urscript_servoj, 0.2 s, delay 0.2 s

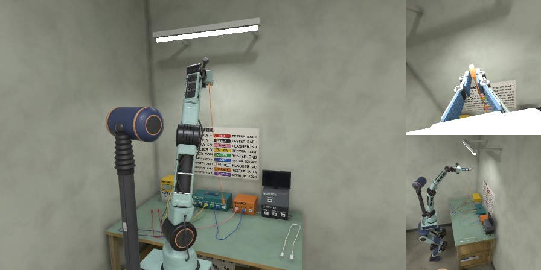R joints 41 8 64 44 -21 50 9, 606 76 1586, 98 13 -13, 13 -99 0, 15. Torso joints 233. Base. Camera -753 -421 1510, 92 37 -15, 37 -93 -3
servoj([0.7126, 0.1451, 1.1168, 0.7662, -0.3723, 0.8709, 0.1505])
rq_move(227)
set_torso([0.233])
set_base([0.000, 0.000, 0.0000])

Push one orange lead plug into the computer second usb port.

servoj([0.7181, 0.1407, 1.1156, 0.7732, -0.3704, 0.8472, 0.1485])
rq_move(255)
set_base([0.000, 0.000, -0.0001])
